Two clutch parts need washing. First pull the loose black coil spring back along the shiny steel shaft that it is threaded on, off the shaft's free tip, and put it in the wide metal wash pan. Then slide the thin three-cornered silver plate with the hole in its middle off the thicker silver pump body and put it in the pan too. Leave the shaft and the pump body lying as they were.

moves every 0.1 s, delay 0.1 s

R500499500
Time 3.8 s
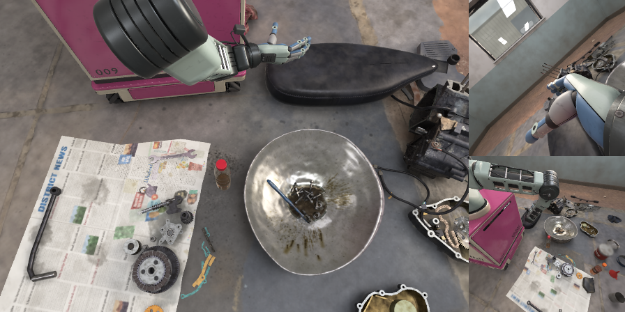C569 R538674404554510583584498446081t513490603i518589604m503590605r489590602l476588586e473582329

hold
Ri501500500r500491501l500498501
Rm501500500r500464495l502480506
Ri502500500m502500500r502446473l505455497
Rr502455456l506448474
Rl504466460
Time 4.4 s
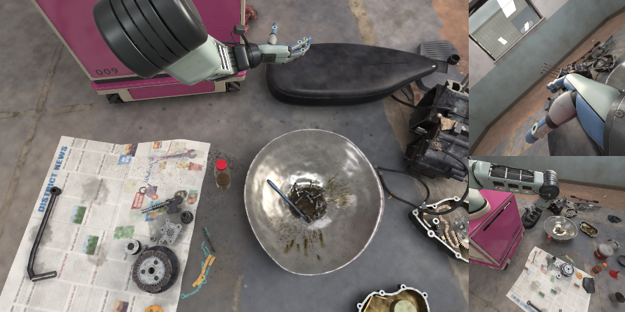C569 R538674404554510583584498446081t513490603i519589604m504590605r489555597l478567591e473582329

Rr501496480l502488467
Rl500499487
Rr500501496l500500496
R499499501l500501498
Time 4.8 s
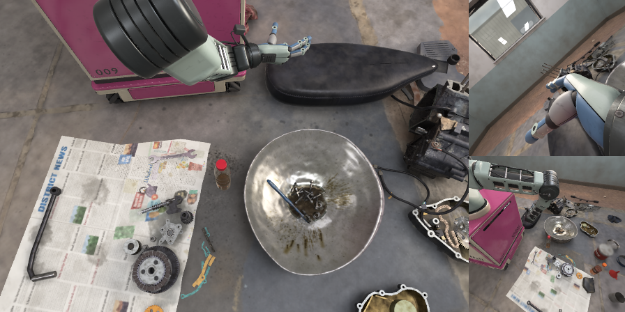C569 R538674404554510583584498446081t513489603i520589604m505590605r492533559l482532552e473582329

R498499502501498501500r500501497l500501498
R496499503502496503500e499495499
R493499504503494505500e496493497
R489499504505492508500e495490497
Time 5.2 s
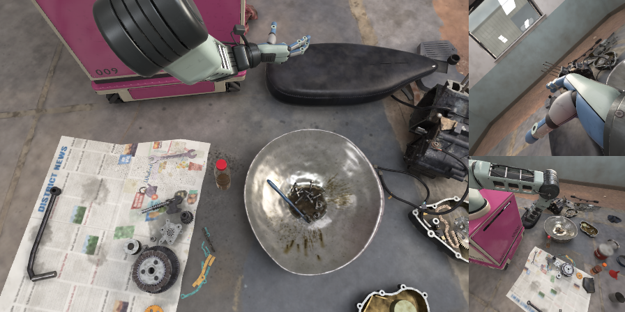C569 R537674405552510585586500448081t513489603i520589604m505590605r492534556l482533550e473581329

R485500505506490511500e495486496
R481501505505489513500e494483496
R477501504505488516500e493480496
R473503502505487520500e492477496
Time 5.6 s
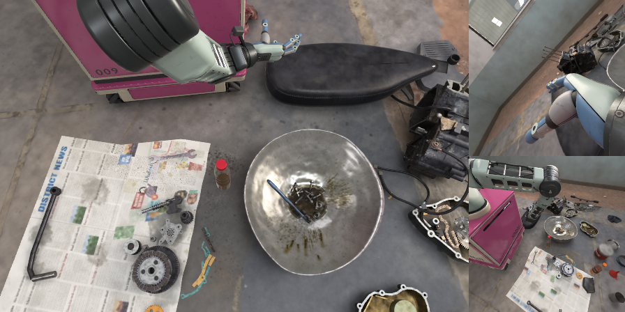C569 R530674407537509592591518462081t513489603i520589604m505590605r492534556l482533550e471576327

R469505498503488523500e491474496
R464507494500489526500e490472496
R460509489497491528500e489470497
R458511482494494529500e489469498
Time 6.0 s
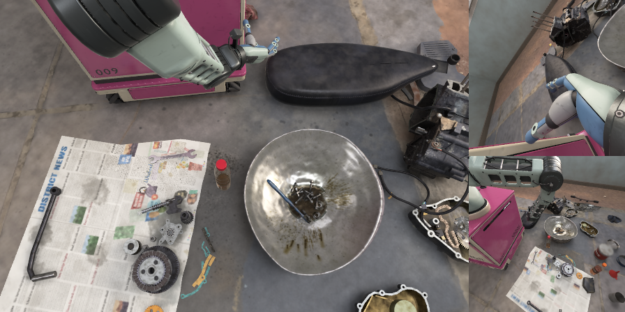C569 R515677407516513598584550480081t513489603i520589604m505590605r492534556l482533550e466565325

R456512474490497531500e488467499
R455512466486500531500e487466500
R455510457482503530500e486464501
R457507449477507527500e487464503
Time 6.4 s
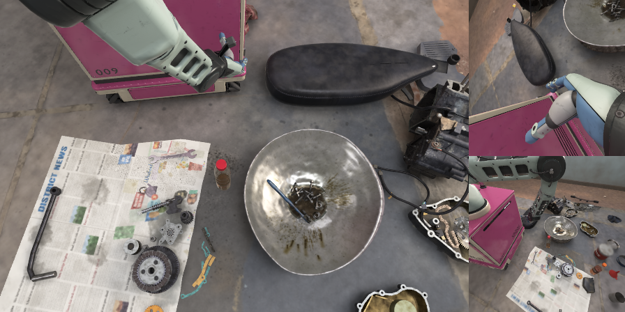C569 R495683396501530595554580474081t513489603i520589604m505590605r492534556l482533550e460551324

R460503441473511523500e487464504
R463497435471514519500e486464505
R467491429468515514500e485465506
R471484428466515508500e484468507
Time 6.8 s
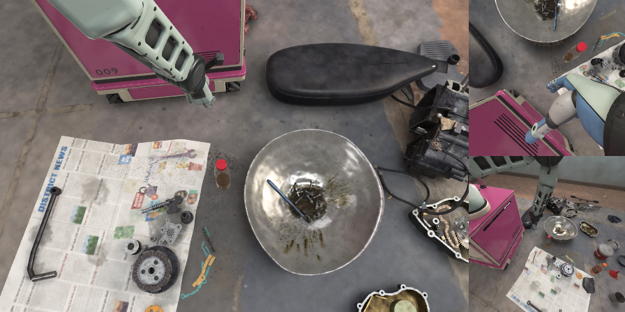C569 R478686371498563578518577439081t513489603i520589604m505590605r492534556l482533550e453536325

R474478430465512502500e483471506
R477475438467507498500e481478505
R479473447470501497500e480483503
R480473457473495497500e480488501
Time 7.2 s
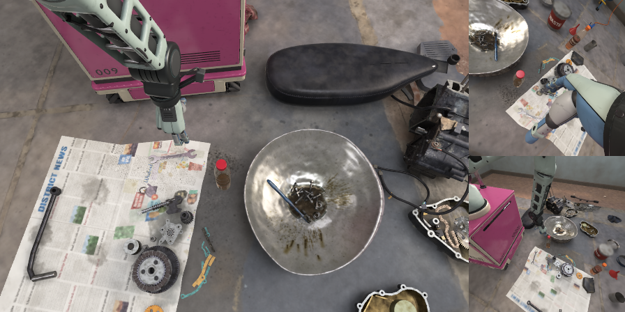C569 R466679339505592538500538407081t513489603i520589604m505590605r492534556l482533550e445523328

R482475468475491497500e480494499
R484478477478489498500e479499498
R486481485480488500500e480501497
R487483490483488501500e481503497
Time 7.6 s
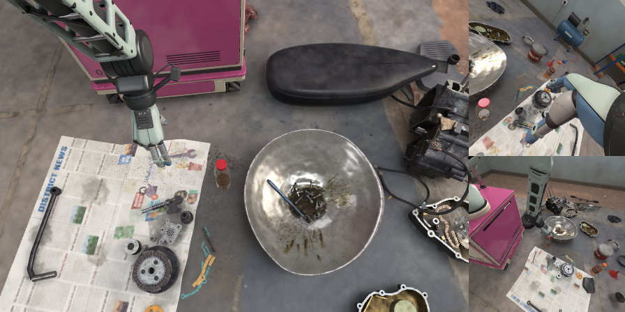C569 R458669322507600502513501401081t513489603i520589604m505590605r492534556l482533550e436519328

R489484493485489501500e483503497
R492486496487491500500e486503498
R494489499490493500500e488503498
R496492499493495501500e491503498
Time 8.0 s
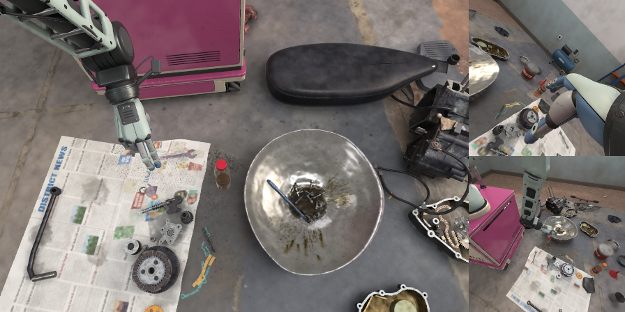C569 R453662318508598480529479407081t513489603i520589604m505590605r492534556l482533550e429520327

R497494499495496500500
hold
R500498501499500500500
hold
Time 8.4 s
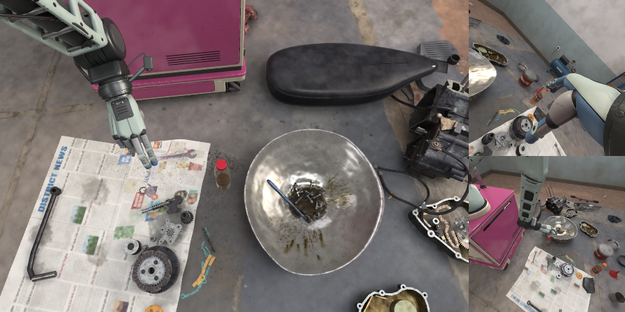C569 R452660317509596473535472411081t513489603i520589604m505590605r492534556l482533550e425520327

hold
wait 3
R500498501
hold
hold
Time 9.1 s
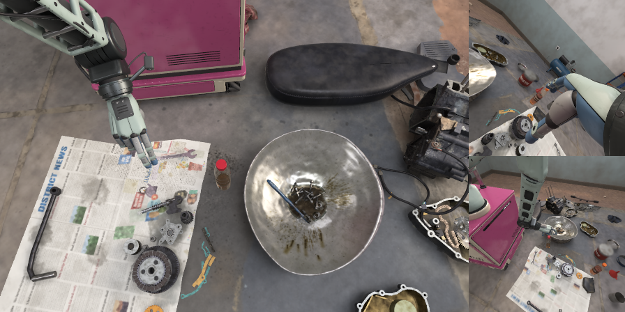C569 R452659317509596473534471410081t513489603i520589604m505590605r492534556l482533550e426520327

hold
R499510498501500500500t500507501i500490501m500493500
R497522496t500512501i500485501m500488500
R494531494502500500500t500512501m500488500
R493537493502500501500t500512500i500489500m500488500
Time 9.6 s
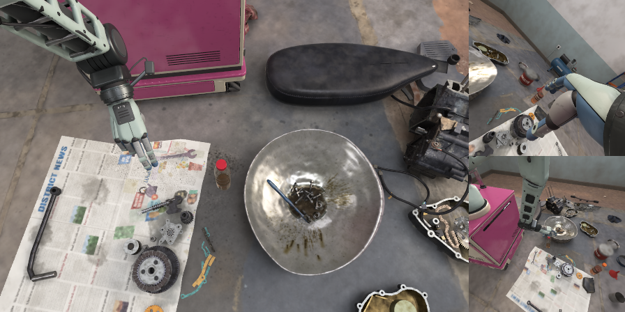C569 R451664316509596474534472410074t513495604i520580606m505584605r492534556l482533550e425525325

R492542492503500501500t500512500i500489500m500488500
R491546490504500500500t500511500i500495500m500489500
R490546490503500500500t500506500i500495500m500495500
R490546490503500501500t500499500i500499500
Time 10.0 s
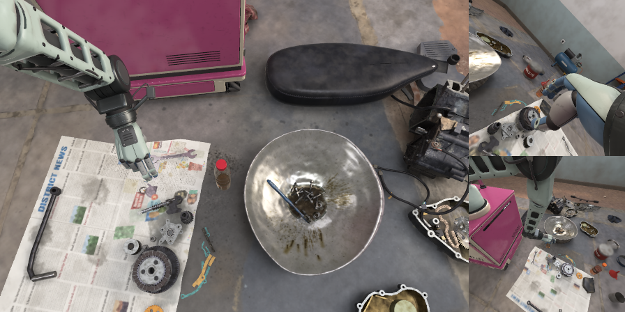C569 R448683313508597479534477409046t513510605i520567605m505569605r492534556l482533550e423542319

R490547490504500501500t500503500i500496500m500498500r500500499l501500499
R491546490504500500500t500502500i500499500r500499500l501500500
R491545490504500500500t500504500i500498500r500500499
R491547490504500501500t500501500i500501500r500500501
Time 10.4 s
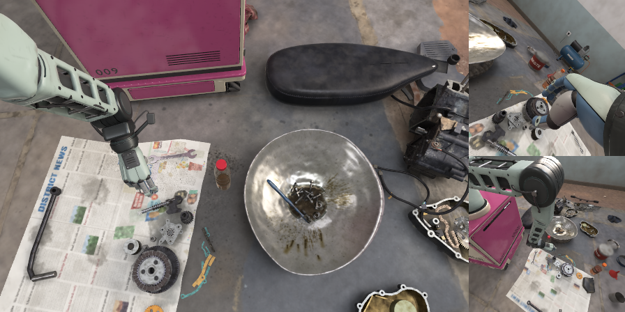C569 R444704309508598484535482408040t513513605i520564605m505566605r492534555l482533550e420560317

R492547491504500501500
R493547492503500501500i500501500
R494546493503500500500
R495546494503500500500
